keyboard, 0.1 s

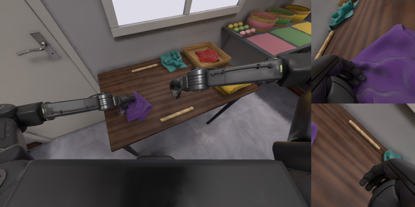R 100 438 341, 1 100 0, -35 1 94, 50, tips 13 8 104, 17 71 105, 3 71 105, -10 71 102, -23 72 92. L -161 562 335, 2 100 5, -51 5 -86, 49, tips 12 -11 104, 17 -73 105, 4 -73 105, -11 -73 102, -23 -76 91. Base. Head 0 58. Camera 1336, 0 85 53, 100 0 0

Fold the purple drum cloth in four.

L> w1 z13 thumb 0 2 0
